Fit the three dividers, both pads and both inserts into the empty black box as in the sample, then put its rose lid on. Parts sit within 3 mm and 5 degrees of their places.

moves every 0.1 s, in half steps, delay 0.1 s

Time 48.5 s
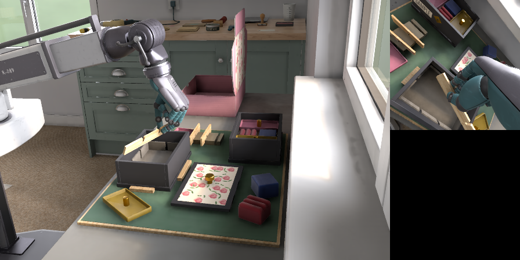C523 R475594489461592504590540483001t515539622i523559622m504552623r492528564l483531556e447543498

R492496527497466484500
R492498525497468486500
R493510519499474490500
R497520510499484492500
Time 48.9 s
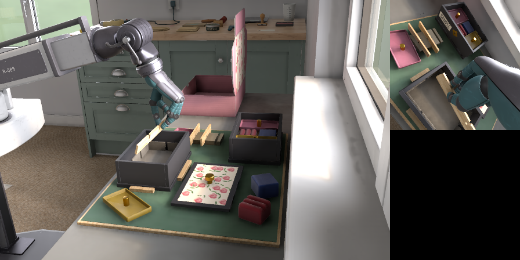C523 R473594494472596492596529506001t515539622i523559622m504552623r492528564l483531556e439544502

R498516504500492496500
hold
hold
Rt498512495m501492496l500500501
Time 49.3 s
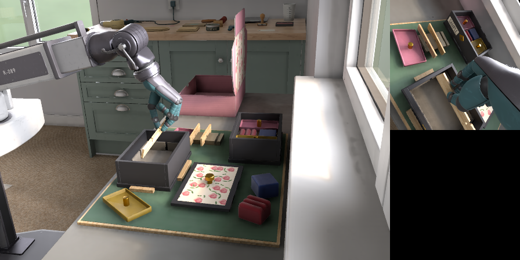C523 R473597496476596489596526514001t515539622i523559622m504552623r492528564l483531556e437547503

hold
R500504502502500504500
R498510502504500506500
R498512500
